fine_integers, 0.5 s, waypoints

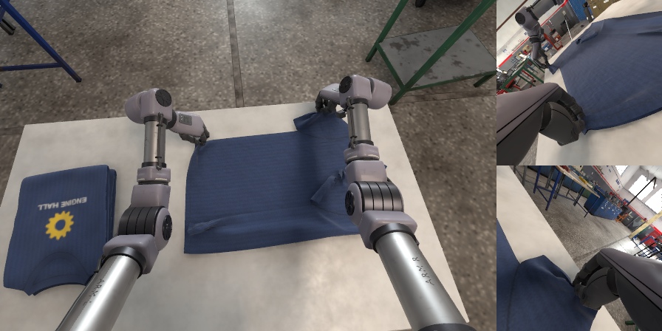R 694 -295 33, 0 -1 -100, 87 50 0, 0, tips 15 51 119, 22 59 126, 5 59 126, -11 52 122, -29 53 110. L 590 161 25, 2 0 -100, -5 100 0, 0, tips 16 -48 120, 22 -61 126, 5 -58 125, -11 -53 122, -30 -54 110. Base. Camera 216 -2 741, 36 -2 -93, -4 -100 0
69429,-29481,3271,15757,27127,-73,0,1547,5061,11885,2152,5943,12604,500,5877,12574,-1119,5198,12174,-2936,5326,10960,58957,16081,2544,-746,31206,58,0,1585,-4794,11975,2168,-6107,12583,500,-5831,12516,-1127,-5282,12166,-2952,-5404,10954,0,0,0

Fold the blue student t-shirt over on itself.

67480,-29577,6776,15387,27219,338,0,2045,7566,10287,1952,3343,11403,500,4477,11874,-1122,5129,12173,-2925,5176,10962,57901,16007,4598,-741,30657,107,0,2010,-7494,10271,1971,-3633,11455,500,-4708,11993,-1143,-5355,12167,-2982,-5447,10954,-5,-3,0
